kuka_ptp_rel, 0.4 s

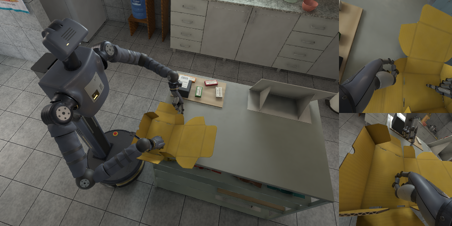R joints 33 36 -47 107 58 -70 -17, 464 -96 885, -3 -6 -100, 42 91 -6, 0, tips 33 78 95, 29 110 121, 6 40 64, -10 38 59, -22 37 54. L joints 27 44 -31 103 70 -70 71, 504 154 939, -25 -79 -56, -79 -17 59, 0, tips 33 -78 95, 28 -111 121, 6 -40 64, -10 -38 59, -22 -37 55. Torso joints 759. Base. Camera 678 -565 2002, -15 54 -83, 96 27 1

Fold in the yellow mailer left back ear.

R: PTP_REL {A1 0.06, A2 -0.09, A3 -0.04, A4 -0.06, A5 -0.05, A6 -0.05, A7 0.04}
R: SET_index({index_x 0.4, index_y -1.0, index_z 0.7})
L: PTP_REL {A1 2.42, A2 -1.20, A3 -2.25, A4 3.86, A5 -1.87, A6 -1.07, A7 -3.80}
